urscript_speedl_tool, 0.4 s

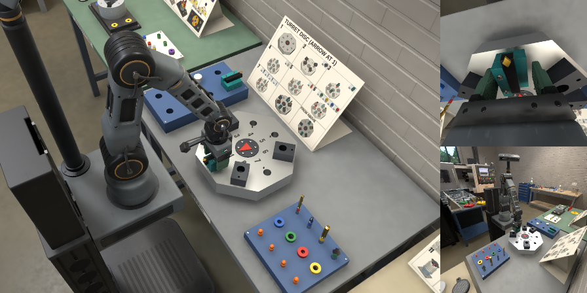R 6 1048 793, 0 100 0, -53 0 85, 64. Base. Camera 1153, 1 78 62, 100 -2 0

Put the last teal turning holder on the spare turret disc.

speedl(in_tool([-0.052, 0.062, -0.121, 0.00, 0.00, 0.00]), a=5)
rq_move(82)
set_base([0.000, 0.000, 0.000])
